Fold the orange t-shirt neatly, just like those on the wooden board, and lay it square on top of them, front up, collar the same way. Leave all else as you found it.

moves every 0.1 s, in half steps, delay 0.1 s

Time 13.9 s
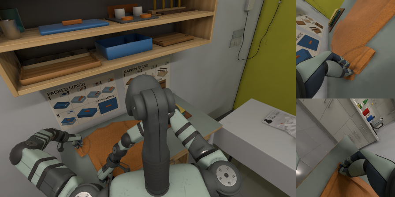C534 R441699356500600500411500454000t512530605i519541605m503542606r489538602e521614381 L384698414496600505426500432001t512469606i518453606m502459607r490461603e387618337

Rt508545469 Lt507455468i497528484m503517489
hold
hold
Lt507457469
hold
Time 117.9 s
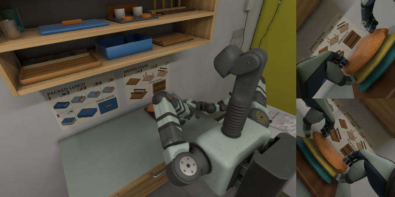C534 R558682480460581543443442558043t512512605i518567605m503567605r489568602e649618450 L526682465480583551532555423045t513490604i518433605m503432605r490432602e512606395

R502494496488500493500 L497494492484502491500
R502494496488500493500 L496492494484502491500t500499500
R503492499489500491500e491464490 L498490495486502492500
R500484500489498491500 L496484494488500493500
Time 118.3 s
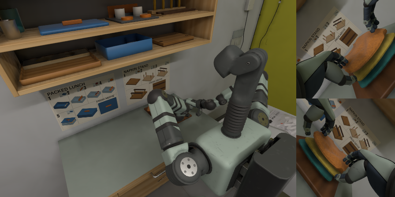C534 R559681479465587535440451563043t512512605i518567605m503567605r489568602e649609447 L526681464486590541534544417044t513489604i518433605m503432605r490432602e507601392

R502474501487500490500 L494476493488500493500
R503464503485502489500 L494466493488502493500
R502458505485500489500 L492460492488502493500
R502460505487500490500 L493462495490502493500
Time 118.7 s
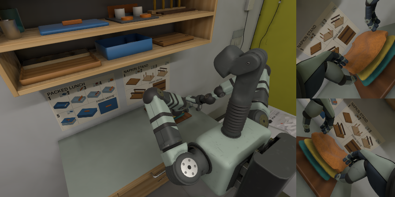C534 R559676480471592526437462567043t512512605i518567605m503567605r489568602e646598443 L525676463491594533536533413044t513489605i518433605m503432605r490432602e502597388

R501464507488502493500 L495464498491502496500
R497468512490500493500 L490466502491500496500
R492468518492500494500 L488470508493500495500
R487470525493500495500 L483470514495500496500
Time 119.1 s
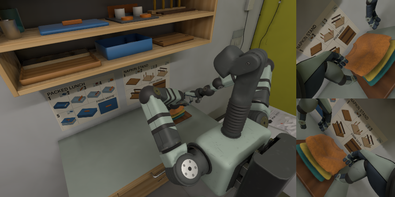C534 R560668482477596517435472571043t512512605i518567605m503567605r489568602e644590438 L524668463495597525536525410044t513489605i518433605m503432605r490432602e499592383

R483472530493500495500 L479470519495500496500
R480472535493500495500 L475470526495500496500
R478472541493500495500 L474472530493500495500
R478478541493500495500 L474476530495500498500
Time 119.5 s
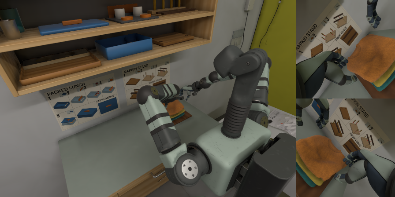C534 R556661489481597511434478572043t512512605i518567605m503567605r489568602e638586438 L520662468499598521537520409044t513489605i518433605m503432605r490432602e498591381

R480480537495500496500 L476478529496500498500
R481482533497500497500 L480482526496500498500
R484486528496500498500 L482484521496500498500
R487488520496500498500 L486488516
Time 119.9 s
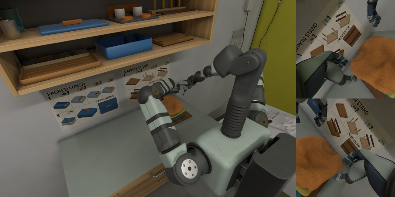C534 R552657498484598507434484573043t512512605i518567605m503567605r489568602e630585439 L514657475501599517537515408044t513489605i518433605m503432605r490432602e499592383

R490492513 L489492510501500498500
L494494504
R498498499 L496496498500500500500
hold
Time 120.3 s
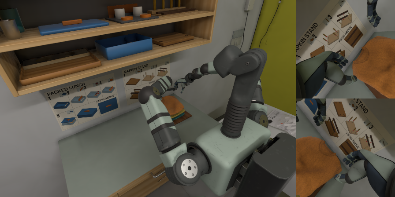C534 R550656502485599505433486573043t512512605i518567605m503567605r489568602e626585441 L512656478502599516537514408044t513489605i518433605m503432605r490432602e499593384

hold
hold
hold
L499500497
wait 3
L497498497
R498498495 L495498496e492508503 B500499500
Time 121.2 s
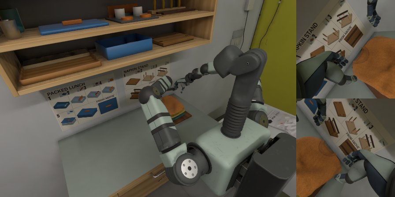C534 R550656502485599505434486573043t512512605i518567605m503567605r489568602e626585441 L512656478502599516537514408044t513489605i518433605m503432605r490432602e499593384

R494498493e497506507 L494498493 B500497500
R491498492 L492500492 B500495500
R491498492 L492500492 B500494500
R490498489 L490498489 B500493500
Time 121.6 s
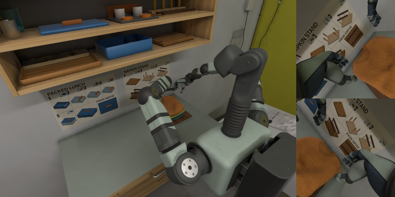C534 R550656502485599505434486573043t512512605i518567605m503567605r489568602e627586442 L512656478502599516537514408044t513489605i518433605m503432605r490432602e499593384

R487498485 L485498485 B501491500
R483498484 L483498484 B501490500
R480498485 L482498486 B500489500
R480498485 L480498485 B500488500
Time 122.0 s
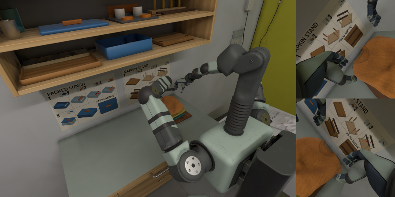C534 R550656502485599505434486573043t512512605i518567605m503567605r489568602e628585444 L512656478502599516537514408044t513489605i518433605m503432605r490432602e499593384

R479498482 L480498480 B501487500
R478500481 L476498481 B501486500
R476500481 L475500482 B500485500
R476498481 L476500481 B500485500
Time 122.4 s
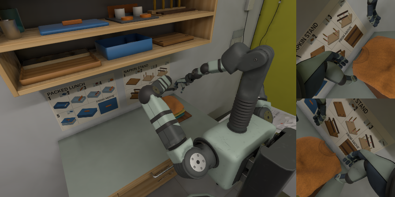C534 R550656502485599505434486573043t512512605i518567605m503567605r489568602e629584447 L512656478502599516537514408044t513489605i518433605m503432605r490432602e499592384

R477496479 L477498479 B501484500
R475498478 L475498478 B501484500
R474500480 L474500480 B500484500
R474500480 L474500480 B500484500
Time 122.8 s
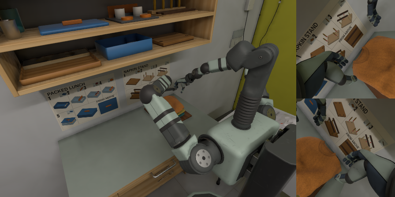C534 R550656502485599505434486573043t512512605i518567605m503567605r489568602e631583450 L512656478502599516537514408044t513489605i518433605m503432605r490432602e501591384

R477498479 L475498478 B501484500
R477498479 L475498478 B501484500
R476498481 L476498481 B500484500
R478498481 L478498481 B500485500
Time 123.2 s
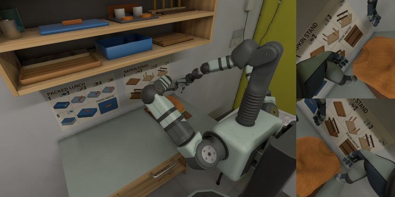C534 R550656502485599505434486573043t512512605i518567605m503567605r489568602e632582453 L512656478502599516537514408044t513489605i518433605m503432605r490432602e502591383

R478498481 L478498481 B501486500
R479498482 L479500482e481510488 B501487500
R480500485 L480500485 B500488500
R482500486 L482500486 B500489500
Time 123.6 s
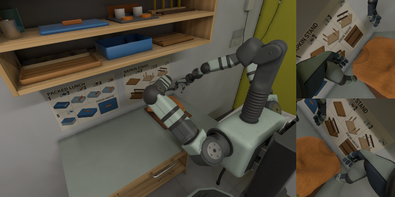C534 R550656502485599505434486573043t512512605i518567605m503567605r489568602e633581455 L512656478501599516537514408044t513489605i518433605m503432605r490432602e504591383

R486498487 L487498485 B500490500
R488496488 L486498487 B500491500
R490498489 L487498490 B501493500
R491498492 L492498492 B501494500
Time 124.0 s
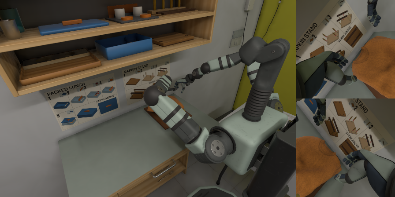C534 R550656502485599505434486573043t512512605i518567605m503567605r489568602e634581457 L512656478501599516537514408044t513489605i518433605m503432605r490432602e505592382

R492500494 L492500492 B500495500
R496500494 B500497500
L500496496
L500498496
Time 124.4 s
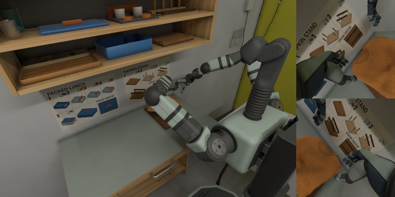C534 R550656502485599505434486573043t512512605i518567605m503567605r489568602e634581458 L512656478502599516537514408044t513489605i518433605m503432605r490432602e506592382

hold
hold
hold
R506500501502498501500t500499500r500501500 L498500495502502501500t500502500i500498500m500498500r500498500
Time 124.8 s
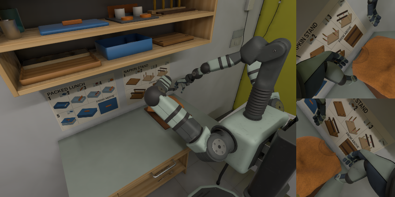C534 R550656502485599505434486573043t512512605i518567605m503567605r489568602e634581458 L512656478502599516537514408044t513489605i518433605m503432605r490432602e506592382

R509500504503494503500t500497500i500502500m500502500r500503500 L492500492504506502500i500497500
R514502508505492504500 L487502490505510502500
R517506512507488505500m500502500 L481506488507512503500
R520508515509484508500 L476510485511514505500
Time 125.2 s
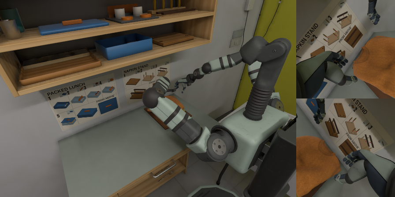C534 R552656503483598507431483570046t512510605i518569605m503569605r489570602e636582459 L510656477501598518533517407047t513490605i518430605m503430605r489430602e503593379

R524510519510482511500 L474512484513516506500
R523514521510482511500 L474514484513518506500
R522516520509482508500 L473516486513520506500
R518514519509480508500 L475516487513518506500
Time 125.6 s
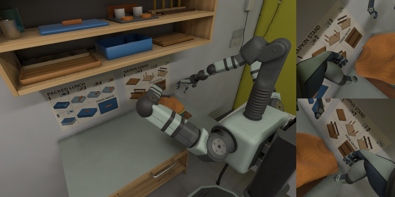C534 R556659508475596512424473559048t512509605i518569605m503569605r489570602e645586464 L504659474500596527521526406048t513491605i518430605m503430605r489430602e496598372

R516516518511480509500 L477518488514518504500
R516518518511482509500 L478518490514520504500
R512518516510482511500 L480520491513518506500
R509520515508480512500 L484520493515518505500
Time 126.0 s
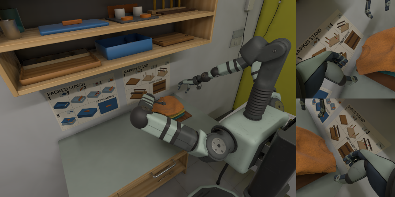C534 R559663513467593515418464545048t512509605i518569605m503569605r489570602e652592469 L499663473501593537505536407048t513491605i518430605m503430605r489430602e491605365

R509520515508482512500 L486522496514518502500
R507522514507484514500 L486524498515516500500
R504524515505484518500 L486526498518516499500
R504526515505484519500 L487528499519516497500
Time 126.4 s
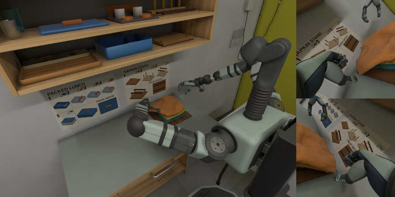C534 R561668516456589516417454531048t512509605i518569605m503569605r489570602e656601473 L495668472504588546492547412048t513491605i518430605m503430605r489430602e487613361

R504528515503484519500 L487530499517516496500
R502530516504484517500 L488532501517516496500
R500530515505486518500 L488532501517514496500
R499528513504488515500 L490528502515512496500
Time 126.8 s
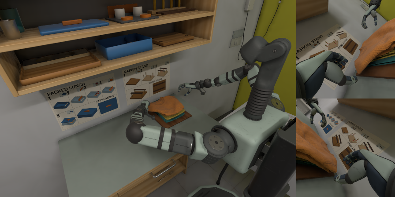C534 R561674520443582512421442519048t512509605i518569605m503569605r489570602e656613478 L492675473513581557483558420048t513491605i518430605m503430605r489430602e485622362

R500522509503490512500 L495524502514510497500
R499516506502492510500 L497518501509508500500
R498510504501494507500 L500512500506506501500
R500506500
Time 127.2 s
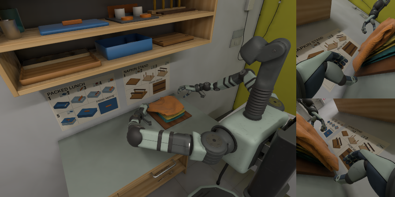C534 R560679523435575509425434511048t512509605i518569605m503569605r489570602e654624480 L490680474519575563478566428048t513491605i518430605m503430605r489430602e485630365

L501500498
hold
hold
hold
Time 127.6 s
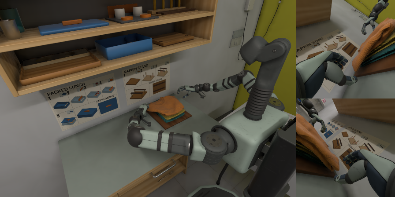C534 R560680523434575509426433510048t512509605i518569605m503569605r489570602e653626481 L490681474520574564477567429048t513491605i518430605m503430605r489430602e485631366

hold
R503498499 L503498499
L504498500
R503498499
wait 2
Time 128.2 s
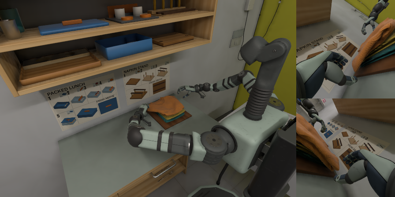C534 R560680523434575509426433510048t512509605i518569605m503569605r489570602e653626481 L491681474520574564477567429048t513491605i518430605m503430605r489430602e485631366

R500502500501500503500t500501500i500498500m500498500r500498500 L502502501501500498500
R499508502t500504500i500495500m500495500r500495500 L500506504503500499500
R497514503500500504500 L499514508504500500500
R494516504501500507500t500504500r500496500 L500518511505500498500
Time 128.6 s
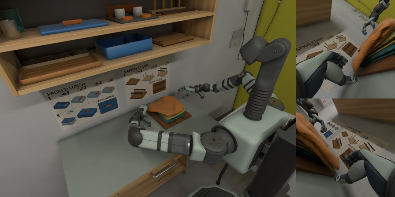C534 R560682524433574509427432509043t512511605i518566605m503567605r489568602e652628481 L490682475520573565478568430048t513491605i518430605m503430605r489430602e485633367

R491518505501500507500t501503499m500499500 L501520512505500498500
R489516506501500507500t501511498i499494499m500497499 L501520512505500498500
R489516506501500507500t500501500i499500500m500499500 L503516514508500497500
R489512504500500509500i500501500 L504514517508500497500
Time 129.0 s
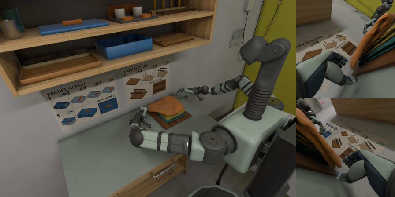C534 R557686526429570509431428509033t513518604i518562605m503564605r489565602e649635481 L490687479522570568479571433048t513491605i518430605m503430605r489430602e487638371

R488506503501502507500 L504510517505500498500
R486502503t500498500 L506506516504500500500
R484498502501500503500 L506500516
R482498501 L507498518
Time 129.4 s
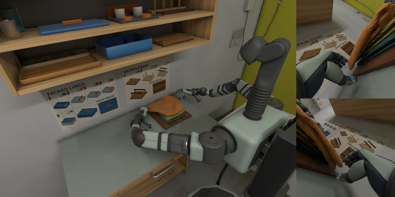C534 R554687527426567510434426509037t512515605i518564605m503564605r489565602e646640481 L491689483523567571480574436048t513491605i518430605m503430605r489430602e489644375

R480500500 L506498522
R478498501 L510500522
R480498500 L511498520
R482500496 L509496519
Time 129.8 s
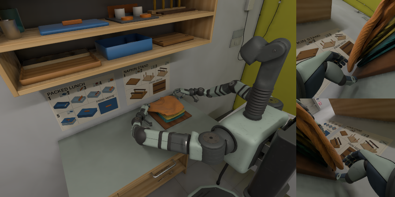C534 R549687528426566510434425509037t513514604i518564605m503564605r489565602e642643481 L493689488523567570480574436048t513491605i518430605m503430605r489430602e491645379

R486498498 L507498514
R490498498 L507498510
R495496498
hold
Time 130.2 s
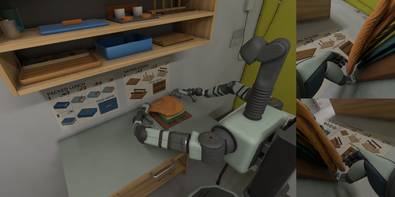C534 R546688528426567510434425509037t513514604i518564605m503564605r489565602e639644480 L494689491523567571480574436048t513491605i518430605m503430605r489430602e492646383

hold
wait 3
Rt500504500i500497500m500497500r500497500 Lt500496500i500504500m500504500r500504500
Rt500505500i500495500m500495500r500495500 Lt500495500i500505500m500505500r500505500
Rt500505500 Lt500495500i500505500m500505500r500505500
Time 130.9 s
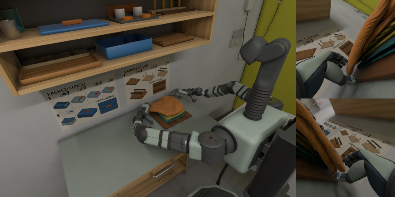C534 R545687528426566510434425509034t513516604i518563605m503562605r489564602e638644480 L494689491523567571480574436045t513489605i518432605m503432605r489432602e492646383

Rt500504500i500495500m500495500r500495500 Lt500495500i500505500m500505500r500505500
Rt500504500i500496500m500496500r500495500 Lt500496500i500505500m500505500r500505500
Rt500504500i500496500m500496500r500495500 Lt500496500m500505500r500505500
Rt500504500i500495500m500495500r500495500 Lt500496500i500504500m500505500r500506500
